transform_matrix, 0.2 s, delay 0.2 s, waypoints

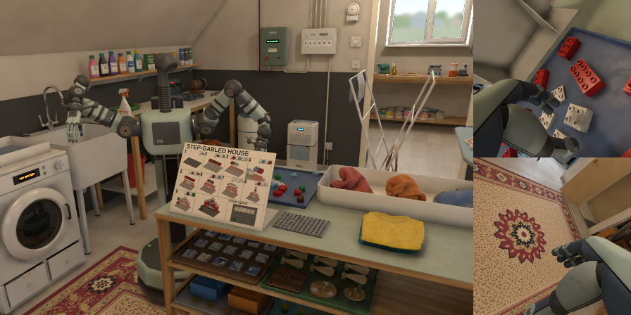R 435 -355 291, 0 0 -100, 100 0 0, 81, tips 13 -10 103, 18 89 104, 3 90 105, -11 90 102. L 385 433 61, 0 -1 -100, -83 55 0, 44, tips 12 -11 104, 20 -67 106, 5 -67 105, -8 -33 56. Base. Camera 2085 174 701, -94 10 -31, 11 99 -2
right matrix: 0.000 1.000 -0.002 0.435 1.000 0.000 -0.002 -0.355 -0.002 -0.002 -1.000 0.291; gripper: 0.081; thumb: 0.013 -0.010 0.103; index: 0.018 0.089 0.104; middle: 0.003 0.090 0.105; ring: -0.011 0.090 0.102
left matrix: -0.552 -0.834 -0.003 0.385 -0.834 0.552 -0.007 0.433 0.007 -0.001 -1.000 0.061; gripper: 0.044; thumb: 0.012 -0.011 0.104; index: 0.020 -0.067 0.106; middle: 0.005 -0.067 0.105; ring: -0.008 -0.033 0.056
base: 0.000 0.000 0.000

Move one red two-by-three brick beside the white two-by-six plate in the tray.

right matrix: 0.000 1.000 -0.001 0.435 1.000 0.000 -0.001 -0.355 -0.001 -0.001 -1.000 0.291
left matrix: -0.512 -0.859 -0.008 0.430 -0.859 0.512 -0.003 0.343 0.006 0.006 -1.000 0.062; gripper: 0.045; thumb: 0.013 -0.011 0.104; middle: 0.005 -0.068 0.105; ring: -0.008 -0.033 0.055
